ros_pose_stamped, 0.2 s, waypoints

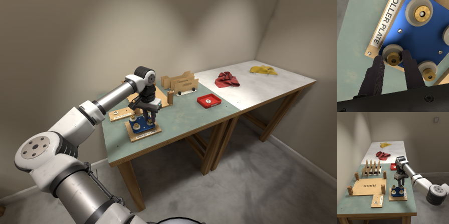R 711 198 73, 1 0 -100, 20 98 0, 28. Base. Camera 254 16 511, 76 15 -63, 19 -98 0
pose: {position: {x: 0.7107, y: 0.1981, z: 0.0728}, orientation: {x: 0.098, y: 0.995, z: 0.002, w: 0.003}}
gripper: {position: 0.0276}
base: {forward: 0.0000, left: 0.0000, turn_left: 0.000}

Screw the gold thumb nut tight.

pose: {position: {x: 0.7100, y: 0.1985, z: 0.0910}, orientation: {x: 0.099, y: 0.995, z: 0.002, w: 0.003}}
base: {forward: -0.0001, left: 0.0004, turn_left: 0.000}
